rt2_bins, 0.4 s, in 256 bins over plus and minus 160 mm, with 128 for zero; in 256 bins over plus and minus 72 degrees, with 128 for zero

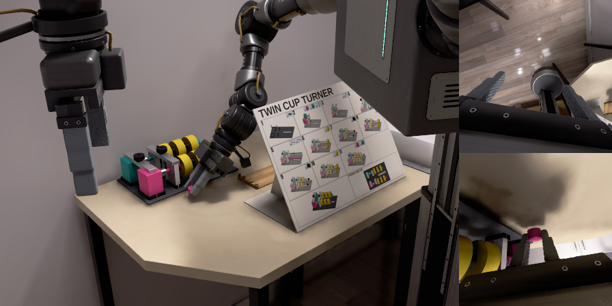R 446 -328 33, 64 20 -74, -36 93 -6, 23. L 561 333 439, 0 0 -100, 0 -100 0, 110. Camera 466 846 668, -9 -90 -42, -99 12 -4

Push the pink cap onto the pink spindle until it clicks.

0 103 110 132 94 122 176 255 128 128 128 128 128 128 0
